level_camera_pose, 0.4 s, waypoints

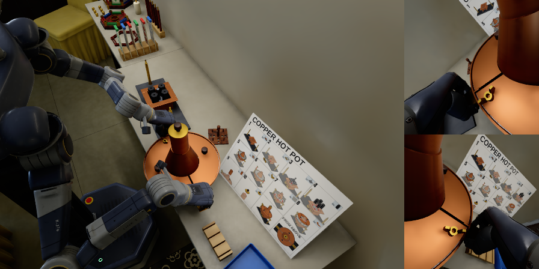R -13 847 376, 1 100 0, 91 -1 41, 7, tips 16 30 124, 16 60 124, 7 44 64, -10 41 57, -22 41 52. L -144 849 668, 2 100 1, -92 2 -40, 8, tips 16 -29 124, 16 -59 124, 7 -44 65, -10 -41 57, -21 -41 52. Base. Camera 1741, 0 79 62, 100 1 0
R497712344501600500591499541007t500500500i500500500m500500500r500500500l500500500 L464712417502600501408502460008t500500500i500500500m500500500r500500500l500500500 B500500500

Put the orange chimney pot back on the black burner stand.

R496689345501600501591499541000t502519494i503483494m500501498r500501499l500501499 L464690418502600501408502460000t501481494i503517494m500499498r499499499l500500499
